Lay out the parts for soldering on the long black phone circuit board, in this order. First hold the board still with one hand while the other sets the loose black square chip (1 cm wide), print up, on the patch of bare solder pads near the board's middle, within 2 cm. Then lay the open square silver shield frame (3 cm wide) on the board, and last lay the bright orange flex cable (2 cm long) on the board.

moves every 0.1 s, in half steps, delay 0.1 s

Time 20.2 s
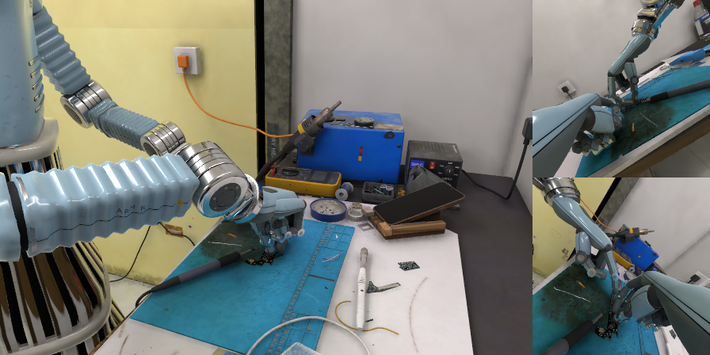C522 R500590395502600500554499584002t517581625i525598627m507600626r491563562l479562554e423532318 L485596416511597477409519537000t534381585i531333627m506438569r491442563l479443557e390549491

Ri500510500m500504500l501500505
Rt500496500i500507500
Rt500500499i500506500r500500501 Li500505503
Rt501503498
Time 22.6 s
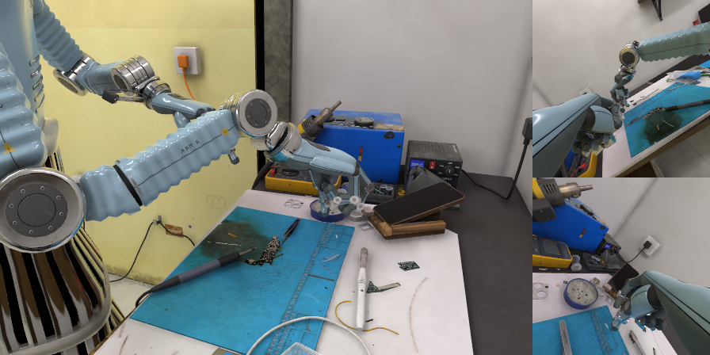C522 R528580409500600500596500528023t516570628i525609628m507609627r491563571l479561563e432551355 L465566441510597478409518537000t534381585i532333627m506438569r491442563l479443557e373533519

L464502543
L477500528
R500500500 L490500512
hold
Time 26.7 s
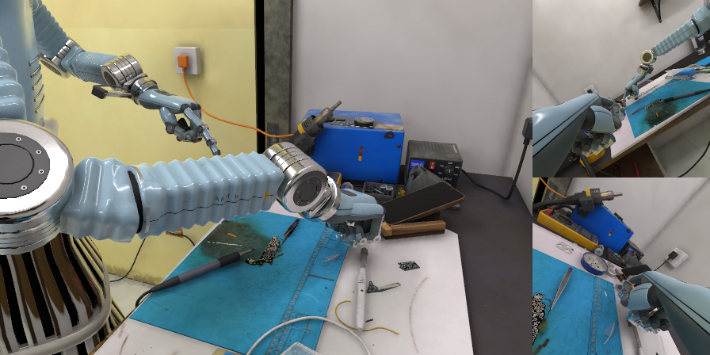C522 R533592395501600501571499571000t535619586i532669626m506562569r491558564l479558557e444533330 L457566451510597477409518538000t534381585i532333627m506438569r491442563l479443557e362524526

R517504473499464502500i499495503
R516504477497468503500i499495503
R514504483496472502500
R509498489497482500500
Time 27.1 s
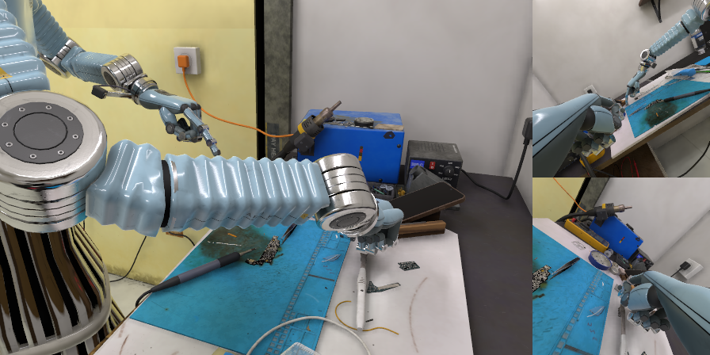C522 R536592389501600501551499586000t535619586i531667627m506562569r491558564l479558557e452529332 L457566451510597478409518538000t534381585i532333627m506438569r491442563l479443557e362524526

R501488496499492502500
R498474499i500497502
R500464500i501500500
R500464500497500500500i501503498
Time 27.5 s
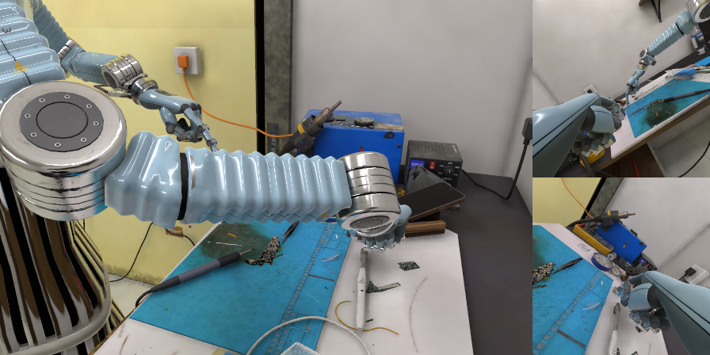C522 R538589388500600501543499590000t535619586i531663629m506562569r491558564l479558557e455527333 L457566451510597477409518538000t534381585i532333627m506438569r491442563l479443557e362524526

R499472502
R499482502
Ri500501499
hold
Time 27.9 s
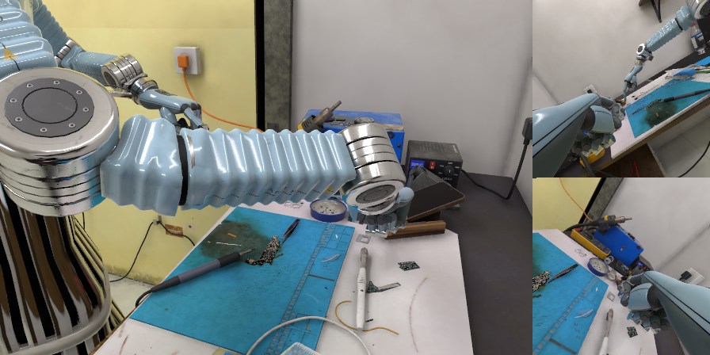C522 R538583388500600500543500590000t535619586i532666628m506562569r491558564l479558557e455524330 L457566451510597477409518538000t534381585i532333627m506438569r491442563l479443557e362524526

hold
Rt500499503i499500500
Rt499487518i495497501m500501502r500501500
Rt493455539i489493501m501500503r500501501l501500501
Rt487420538i490491501m501503507r500503505l501500502
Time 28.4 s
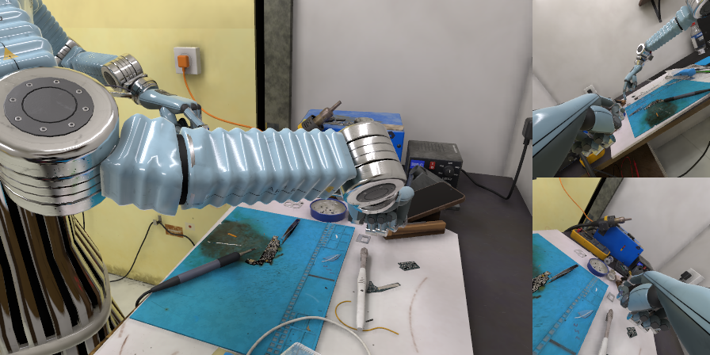C522 R538583388500600500543500590000t534611598i528664628m506563570r491558564l479558557e455524330 L457566451510597478409518538000t534381585i532333627m506438569r491442563l479443557e362524526

Rt484422520i491493499m501505510l501502505
Rt488450503r500502504
Rt494477496i497499499m500504505
Rr500501502
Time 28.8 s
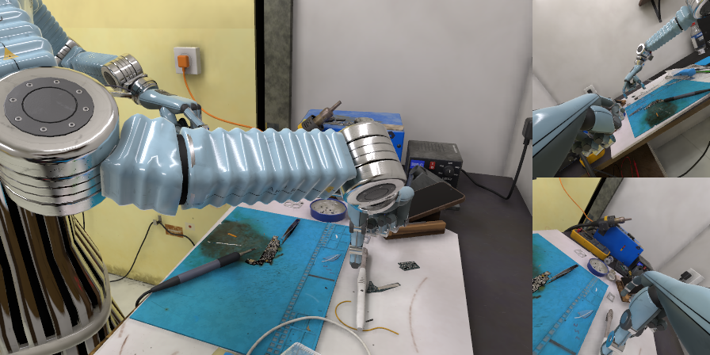C522 R538583388500600500543500590067t518528628i517655627m507567580r491561569l479559561e455524330 L457566451510597477409518538000t534381585i532333627m506438569r491442563l479443557e362524526

Rt499496498l501501501
Rt499511501i500488500r499502502
R502498504502500501500t499515500
R504498511t500509500i500488500
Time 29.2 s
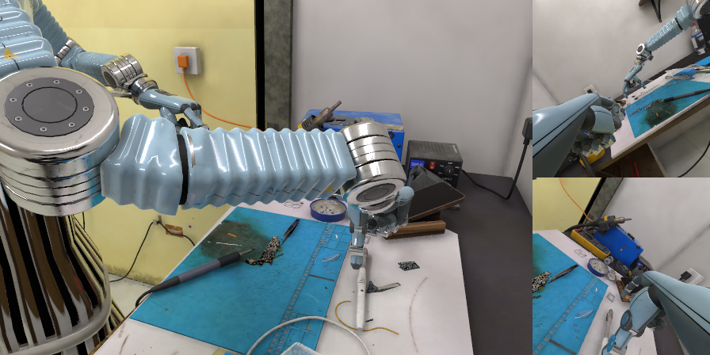C522 R538583388500600500543500590062t516530628i517648628m507569581r491562571l479560563e455524330 L457566451510597477409518538000t534381585i532333627m506438569r491442563l479443557e362524526

R504500517500500503500t500509500i500488500
R506500518i500488500
R508498519t500506498i499488500
R506498518502500501500t500505499i499488500
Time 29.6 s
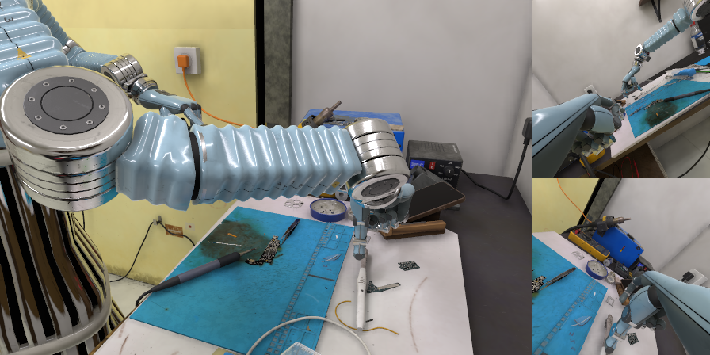C522 R539583392498600500543500590044t516540628i517632627m507569581r490563571l479561563e457524333 L457566451510597478409518538000t534381585i532333627m506438569r491442563l479443557e362524526

R505498519t500507500i500488500
R505498519500502503500t500512500i500488500
R506500518500502503500t500512500i500488500
R506500518t500512499i500488500
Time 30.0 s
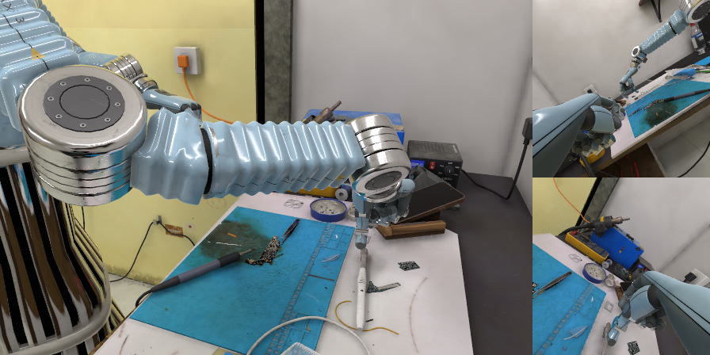C522 R540582396497600501544501590026t516550628i516617627m507570582r490563571l479561563e459524335 L457566451510597478409518538000t534381585i532333627m506438569r491442563l479443557e362524526

R506498518502500501500t499512499i500495500
R506498518t499512499i500496500
R506498521500500503500t499511501
R506498521
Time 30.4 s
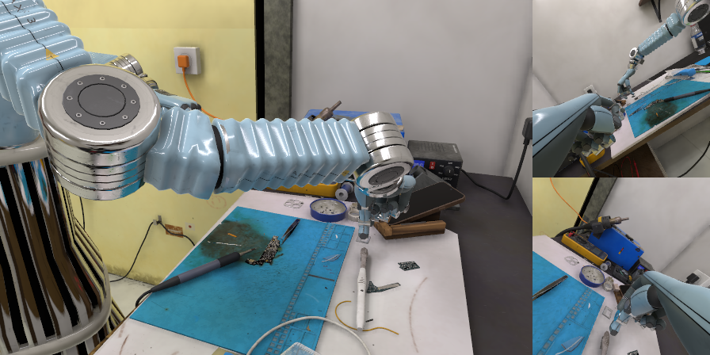C522 R541582400495600502544500590009t517564627i516609627m507570581r490563571l479561563e461525338 L457566451510597478409518538000t534381585i532333627m506438569r491442563l479443557e362524526

R505498519502500501500
R506498518502502501500t499502498
R506500518t499502499i501497499m500500498r500500499l501500499
R504500517500500503500t498501500i500499500m501500500r500501500l501500500
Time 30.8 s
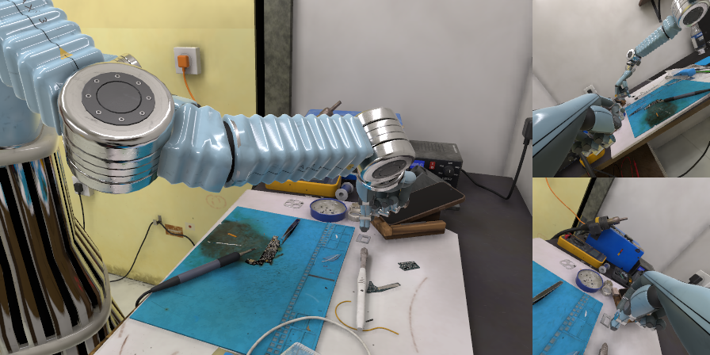C522 R543582404494600502544501590003t518569628i516608627m507570581r490563571l479561563e464525342 L457566451510597478409518538000t534381585i532333627m506438569r491442563l479443557e362524526

R504498517t498502500i500499500m500499500
R504498514502500501500i500498500m500499497r500500498l501500498
R504500508t498500500m500499496r500500496l501500496
R502500504t499498499i499500500m501501500r500500501l501500500
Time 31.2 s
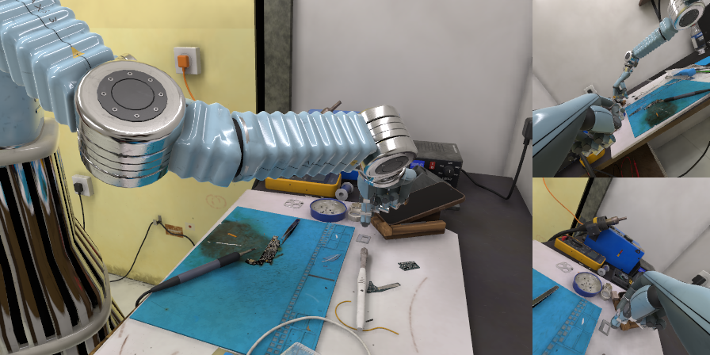C522 R544582408492600503544501590000t518573628i517606627m506568581r491563570l480561562e466524345 L457566451510597477409518538000t534381585i532333627m506438569r491442563l479443557e362524526

R500500503t498497499i499501500
Rt498497499i500501500l500500502
Rl500500501
hold
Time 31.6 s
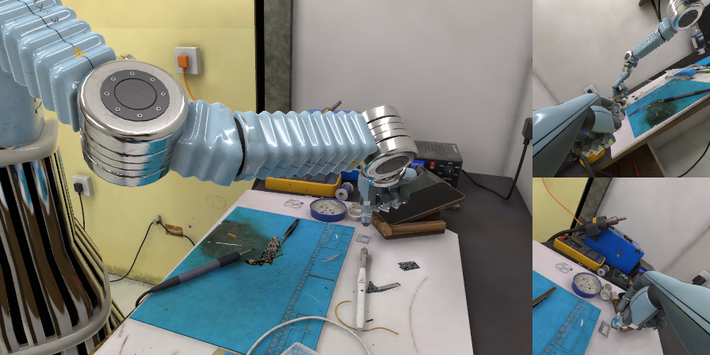C522 R544582408492600503544501590001t516571626i516607627m507569581r491563572l479561563e466524345 L457566451510597477409518538000t534381585i532333627m506438569r491442563l479443557e362524526

R498502499
R497508497
R497518497
R498526499
R498528499
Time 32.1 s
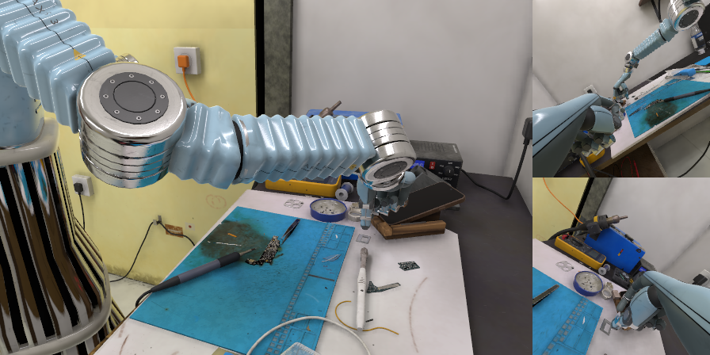C522 R543584408492600503544501590001t516570627i516607627m507569581r491563572l479561563e465525346 L457566451510597477409518538000t534381585i532333627m506438569r491442563l479443557e362524526

R498526499
R499522502499500502500
R500516500
R500510500
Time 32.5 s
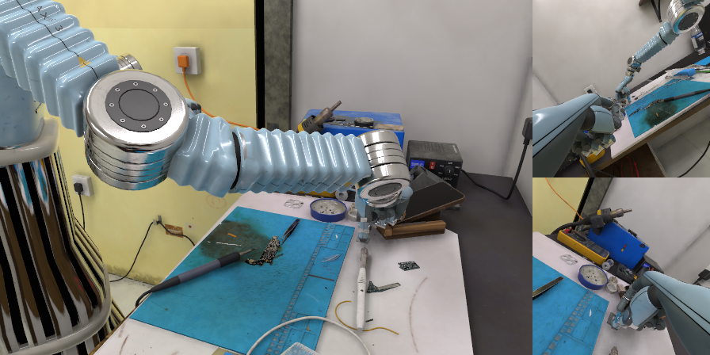C522 R543590408492600503544501590001t516570627i516607627m507569581r491563572l479561563e465527349 L457566451510597478409518538000t534381585i532333627m506438569r491442563l479443557e362524526

hold
hold
hold
Rt500510500i500496501
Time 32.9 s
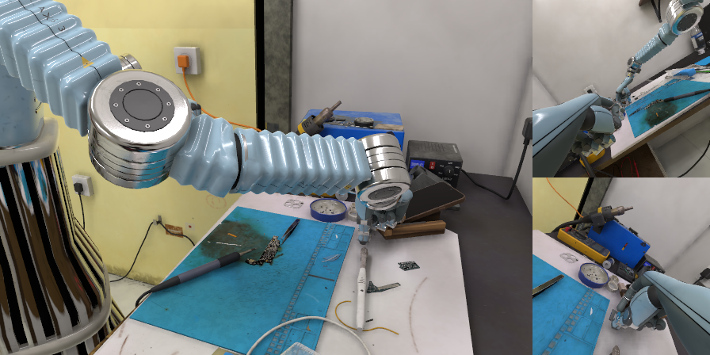C522 R543591408492600503544501590001t516570627i516607627m507569581r491563572l479561563e466527350 L457566451510597477409518538000t534381585i532333627m506438569r491442563l479443557e362524526

hold
Ri500495500
R500504500t500497500i501495500
Ri500495500
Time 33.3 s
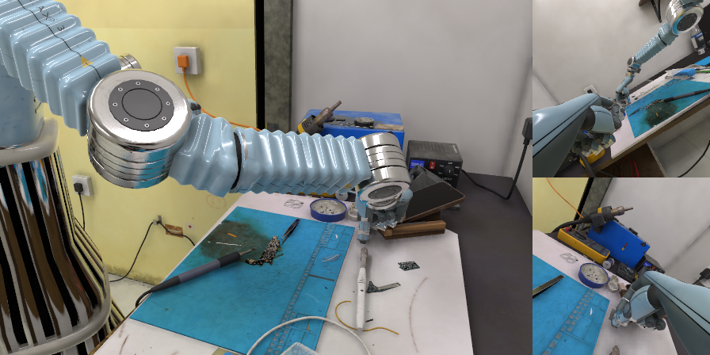C522 R543591408492600503544501590000t517574628i517604628m507572582r491563572l479561563e466527349 L457566451510597477409518538000t534381585i532333627m506438569r491442563l479443557e362524526

Rt499508498i500498500m500497499r500500499l501500499
Rt499511497i500499499m500499496r500500496l501500497
Ri500499499l501500496
Ri500497499m500498496r499500496
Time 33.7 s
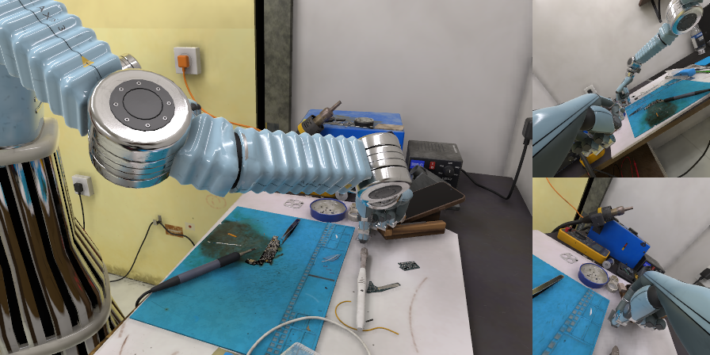C522 R543591408491600503544501590000t518576627i517602627m507572581r491563570l479561562e466527350 L457566451510597477409518538000t534381585i532333627m506438569r491442563l479443557e362524526

R500504500t499506498m500498496r499500496l501500497
Rr499500496l501500497
R498504499m500499496l501500497
Rr500501497l500500497
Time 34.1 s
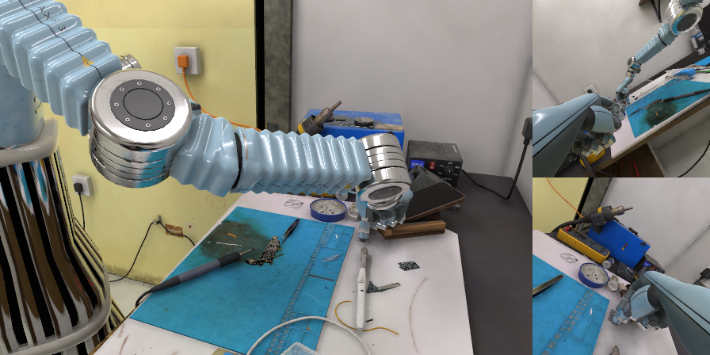C522 R543591408491600503544501590000t518578627i517603627m507573579r491562565l479561557e466527350 L457566451510597477409518538000t534381585i532333627m506438569r491442563l479443557e362524526

hold
hold
hold
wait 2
R500498500
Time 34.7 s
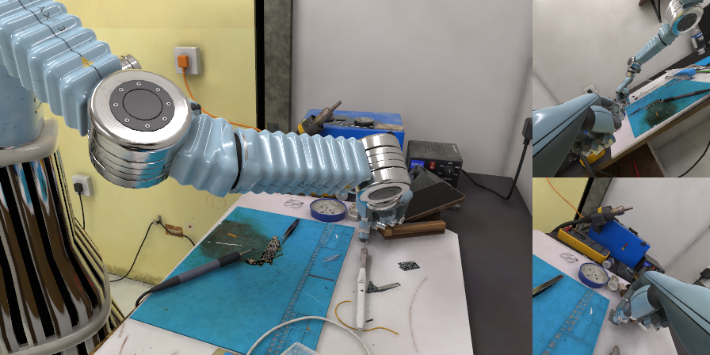C522 R543591408492600503544501590000t518579626i517603627m507573579r491563562l479561555e466527350 L457566451510597477409518538000t534381585i532333627m506438569r491442563l479443557e362524526

R500490500
R500476500m500499496r499501499
R498468499
R498468499
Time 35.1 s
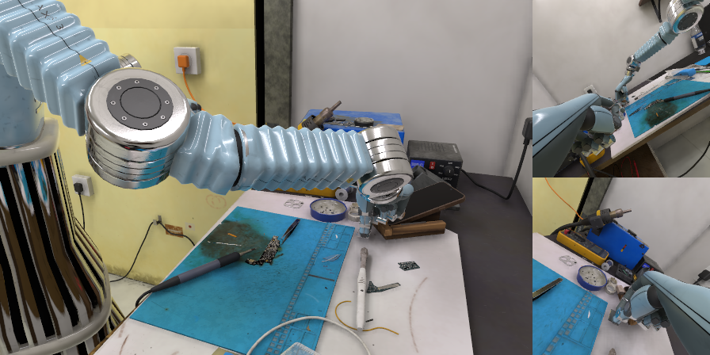C522 R543588408492600503544501590000t517579626i517603627m507574578r490563562l479561554e466527348 L457566451510597477409518538000t534381585i532333627m506438569r491442563l479443557e362524526

R499472502
R500478500e503488487
R500486500
R500492500
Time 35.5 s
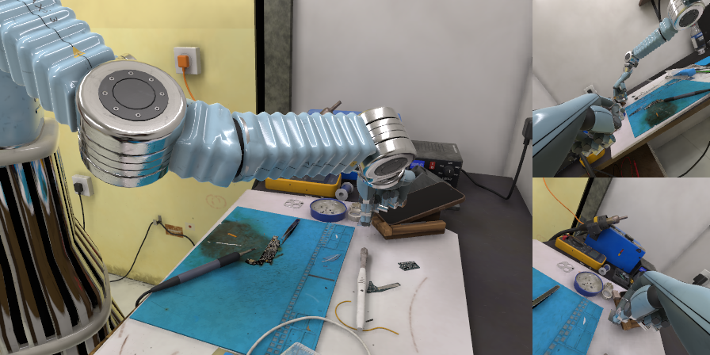C522 R543583408491600503544501590000t517579626i517603627m507574578r490564562l479561554e466524345 L457566451510597477409518538000t534381585i532333627m506438569r491442563l479443557e362524526

hold
hold
hold
R480498499
R458496497503498500500
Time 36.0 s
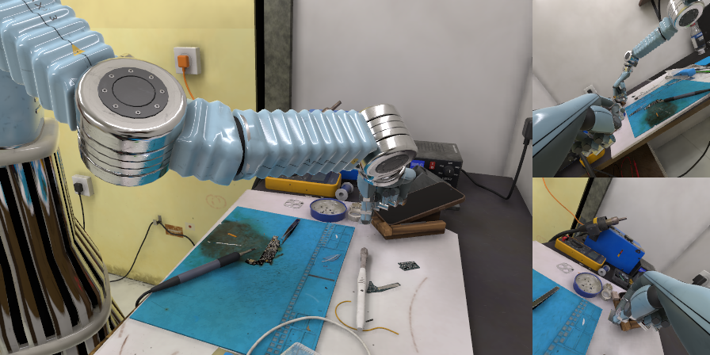C522 R543582408491600503544501590000t517579626i517603627m507574578r490564562l479561554e466524344 L457566451510597477409518538000t534381585i532333627m506438569r491442563l479443557e362524526

R435494493503496500500
R420494491
R410498490500496500500
R410500490500494500500
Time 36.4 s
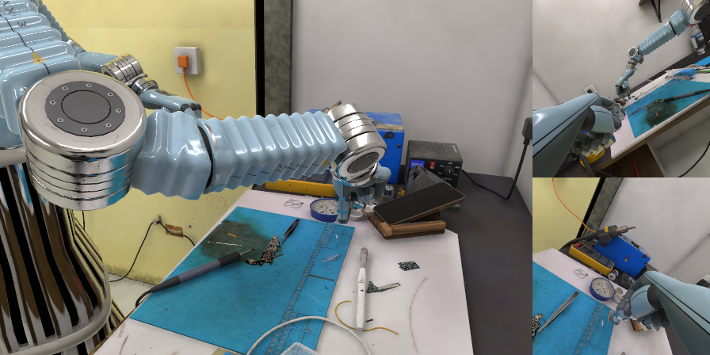C522 R530581406492600503543500590000t517579626i517603627m507574578r490564562l479561554e457526334 L457566451510597477409518538000t534381585i532333627m506438569r491442563l479443557e362524526

R411502492502494501500
R414508491
R424518492502496501500
R440526494502494501500
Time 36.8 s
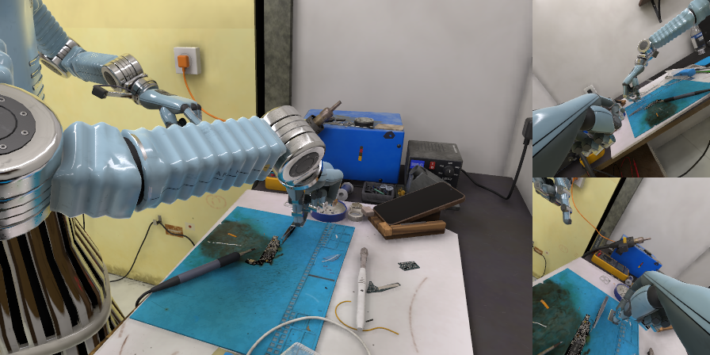C522 R511582404492600503540500592000t517579626i517603627m507574578r490564562l479561554e444526322 L457566451510597477409518538000t534381585i532333627m506438569r491442563l479443557e362524526

R466532498
R488532498500496500500
R497524500
R500512500
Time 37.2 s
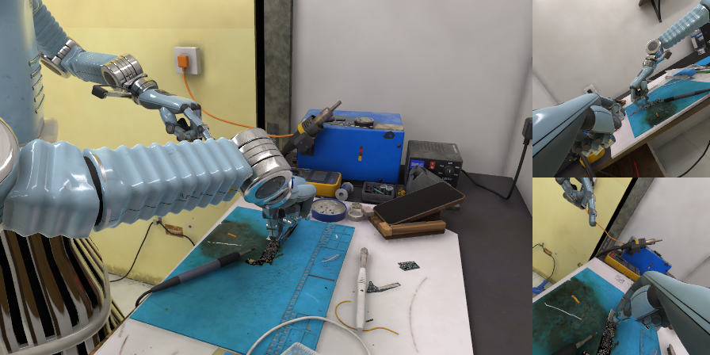C522 R502588403492600504537499593000t517579626i517603627m507574578r490564562l479561554e438528320 L457566451510597477409518538000t534381585i532333627m506438569r491442563l479443557e362524526

R500506500
R500504500
hold
hold
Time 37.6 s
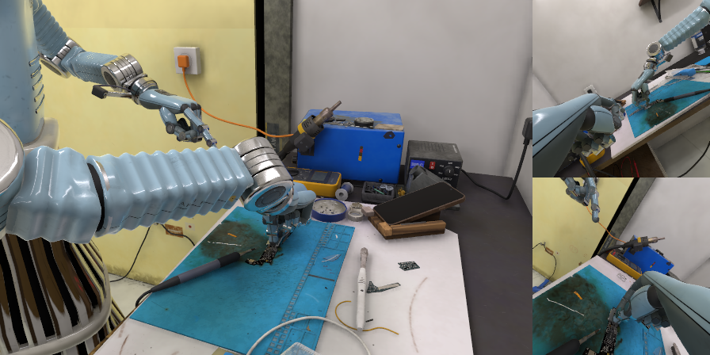C522 R502590404492600504537500593000t517579626i517603627m507574578r490564562l479561554e438529321 L457566451510597477409518538000t534381585i532333627m506438569r491442563l479443557e362524526

R500500500
hold
hold
Rt499504499
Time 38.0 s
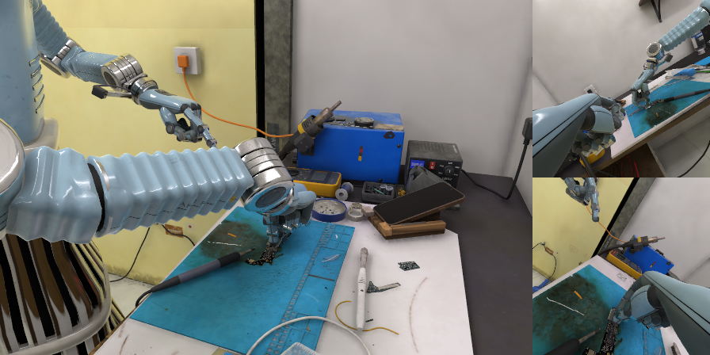C522 R502590404492600504537500593000t517579626i517603627m507574578r490564562l479561554e438529321 L457566451510597477409518538000t534381585i532333627m506438569r491442563l479443557e362524526

Rt499502499i500497499m500498498r500500502l501500501
Rt499498500i500500499m500497500r500501504l501501503
Rt499494500i500503500r500501505l501501504
Rt499497499m500497500r500501505l500501504
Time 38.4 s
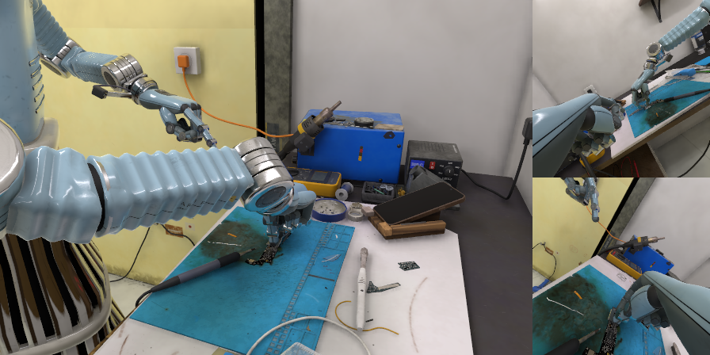C522 R502590404492600503537500593000t517578626i517603627m507573578r490564564l479561556e438529321 L457566451510597477409518538000t534381585i532333627m506438569r491442563l479443557e362524526

Rt498493500m500498501r500500503l500500502
Rt499494499r500500502l501500502
Rt499496500r500500502
Rm500499502
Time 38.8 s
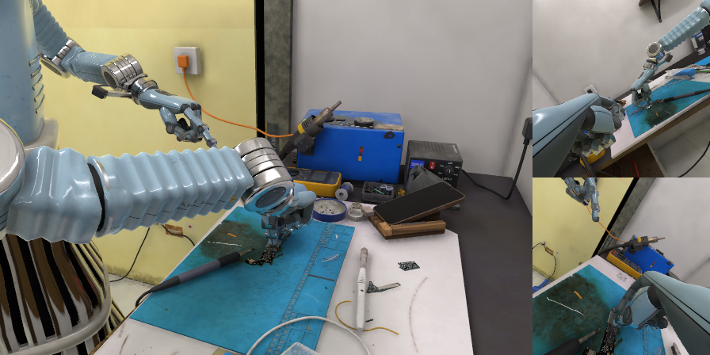C522 R502590403492600503537500593000t516572626i517606627m507570580r490564568l479562560e438529321 L457566451510597477409518538000t534381585i532333627m506438569r491442563l479443557e362524526

R500498500t500501501r500499502l501499501
R500494500
R500490500500492500500l501499501
R500486500500480500500l501500501
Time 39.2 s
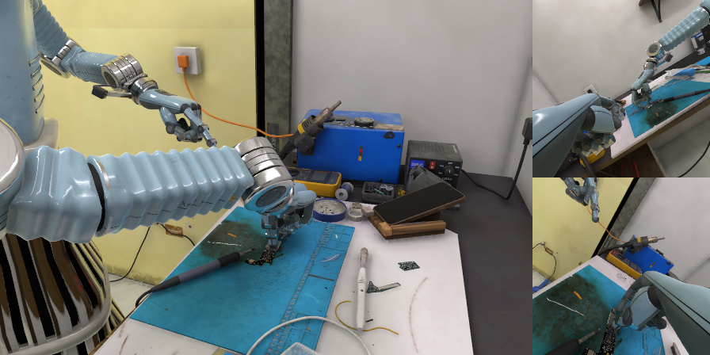C522 R502590404492600504537500593000t516571627i517606627m507569581r491564571l479561562e439528321 L457566451510597477409518538000t534381585i532333627m506438569r491442563l479443557e362524526

R499480502500470500500l501500501
R499472502500466500500
R492472504500464500500
R485476506499462502500
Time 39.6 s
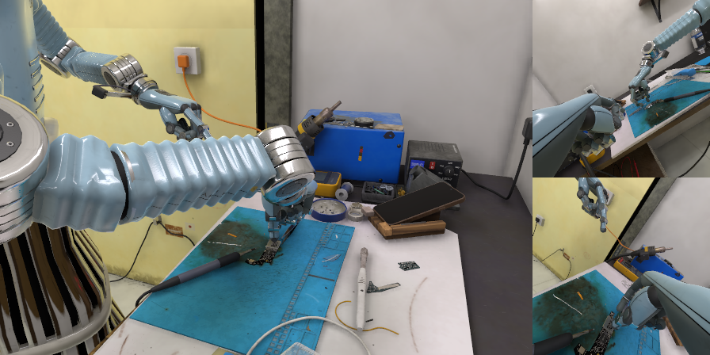C522 R502585404492600502517500598000t516571627i517606627m507569582r491563571l480561562e444526323 L457566451510597478409518538000t534381585i532333627m506438569r491442563l479443557e362524526

R480482509499462502500
R477486512499462502500
R471492513499462502500
R471494513499464502500
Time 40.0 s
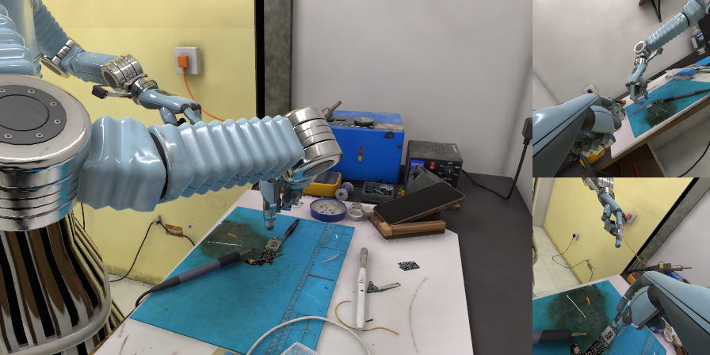C522 R498581405491600499488500599000t516571627i517606627m507569582r491563571l480561562e451525327 L457566451510597478409518538000t534381585i532333627m506438569r491442563l479443557e362524526

R471496513499464502500
R473496511500462500500
R471498513500462500500
R471498513499462502500
